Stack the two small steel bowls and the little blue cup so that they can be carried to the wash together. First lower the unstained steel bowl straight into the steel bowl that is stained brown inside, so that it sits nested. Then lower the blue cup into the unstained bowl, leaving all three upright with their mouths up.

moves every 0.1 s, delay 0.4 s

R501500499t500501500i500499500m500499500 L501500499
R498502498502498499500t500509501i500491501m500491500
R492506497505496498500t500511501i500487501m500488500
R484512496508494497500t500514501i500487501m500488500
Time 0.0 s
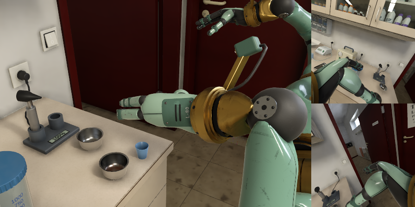C530 R533558455413546483483504598080t513490603i518589604m503590605e617568461 L499557348487547588599499515081t513510603i518411604m503411605e522580278

R476518494511492495500t500512500i500488500m500488500 L501500500
R470522492513491495500t500512500i500489500m500488500
R467524491513490495500t500512500i500490500m500488500
R466525490513490494500t500512500i500488500m500488500
R466526490513490495500t500510500i500494500m500489500
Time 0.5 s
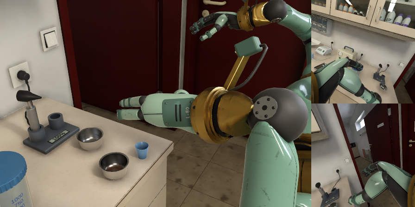C530 R527562454416551481476496597060t513503605i518575606m503577605e615567462 L500557348487547588599499515081t513510603i518411604m503411605e522580278

R466526491513490495500t500503500i500494500m500495500
R467526491512490495500t500503500m500496500
R467526491512490495500t500503499i500496499m500498499
R467526491513491495500t501512497i500491497m500495498
R467527491513491495500t500501500i500499500m500499500
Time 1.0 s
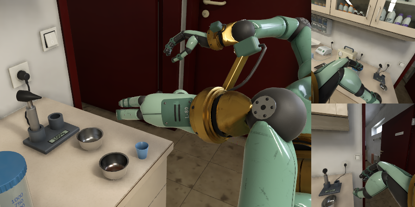C530 R508577449426564481456476587027t513519605i518560606m503559605e601563463 L499557348487547587599499515081t513510603i518411604m503411605e522580278

R467527491513490495500i500502501m500501501
R468527491513490495500
R469528492513490495500
R469529492513490495500i500501500
R469529492513491495500
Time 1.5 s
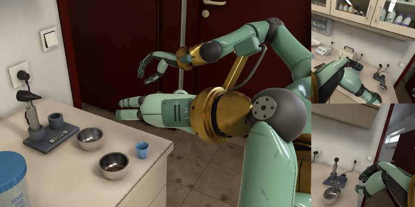C530 R489592444437576485438463569016t513525604i518553605m503555605e582562461 L499557348487547587599499515081t513510603i518411604m503411605e522580278

R470530492513491495500
R471531492513490495500
R473531493513490495500
R477530493513491495500
R483524494511492496500
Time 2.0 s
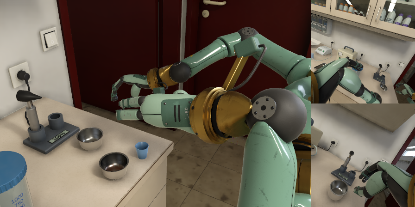C530 R471609439448585494423456545022t513522605i518557605m503557605e563567453 L499557348487547588599499515081t513510603i518411604m503411605e522580278

R489517497509493497500
R495509499506496499500
hold
R503500500
hold
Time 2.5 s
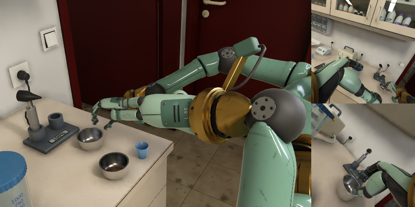C530 R457626435457590506412457520022t513522605i518557605m503557605e549576439 L499557348487547588599499515081t513510603i518411604m503411605e522580278

hold
hold
hold
R505499500
R506499500
hold
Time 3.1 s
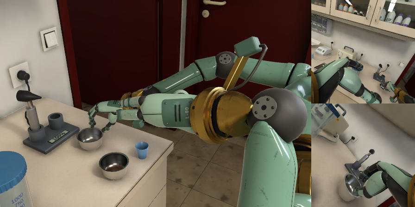C530 R456627435457590509412456517022t513522605i518557605m503557605e547578435 L499557348487547588599499515081t513510603i518411604m503411605e522580278

hold
hold
R503502500
R503509500499500498500
R503515501499500496500
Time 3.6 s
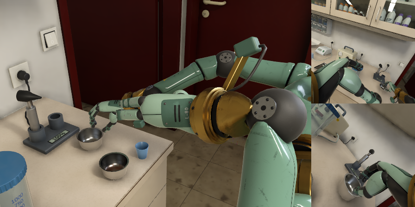C530 R457627435457590509412456517022t513522605i518557605m503557605e547577436 L499557348487547588599499515081t513510603i518411604m503411605e522580278

R503517501
R503517500
R503514500
R502509500
R502504500
hold
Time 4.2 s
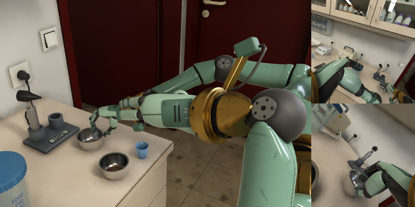C530 R456633435461592508410460517022t513522605i518557605m503557605e546581434 L499557348487547588599499515081t513510603i518411604m503411605e522580278

hold
Rt500505500i500495500m500495500
hold
R504500500t500505500i500494500m500494500
Rt500505500i500494500m500494500
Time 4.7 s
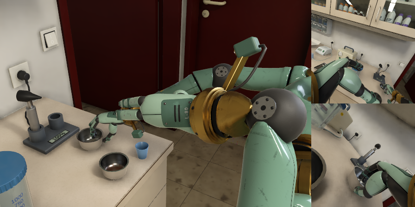C530 R456637436461592508410460517022t513522605i518557605m503557605e545585432 L499557348487547588599499515081t513510603i518411604m503411605e522580278

Rt500505500i500494500m500494500
Rt500505500i500494500m500494500
Rt500505500i500494500m500494500
Rt500505500
Rt500504498i500496498m500499498
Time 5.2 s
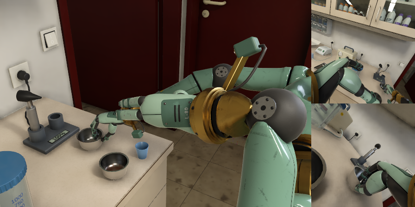C530 R456637436461592508410460517008t513528605i518549606m503549606e545585432 L499557348487547588599499515081t513510603i518411604m503411605e522580278

Rt501508497i499494497m500498498
Rt501512495i499493496m500497497
Ri499494497
Ri499493497m500495498
hold
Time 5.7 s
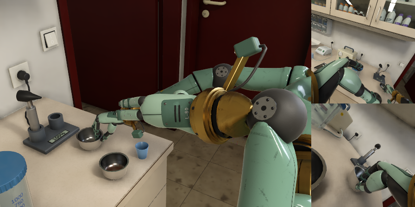C530 R456637436461592508410460517001t513531605i518544606m503545606e545585432 L499557348487547588599499515081t513510603i518411604m503411605e522580278

Rm501495498
hold
hold
R505500500
hold
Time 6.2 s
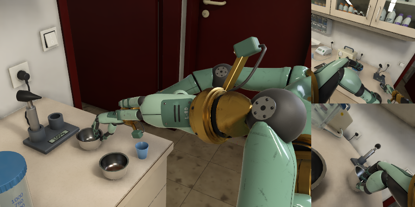C530 R456637436461592508410460517000t513532604i517545605m503545605e545585432 L499557348487547588599499515081t513510603i518411604m503411605e522580278

R505499499
hold
R504499500
hold
R504495500
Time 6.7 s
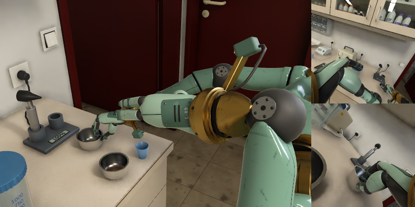C530 R456637436461592508410460517000t512532604i517545605m504544605e545585432 L499557348487547588599499515081t513510603i518411604m503411605e522580278

R504486500
R506474497
R509463493
R516465484
R525477471
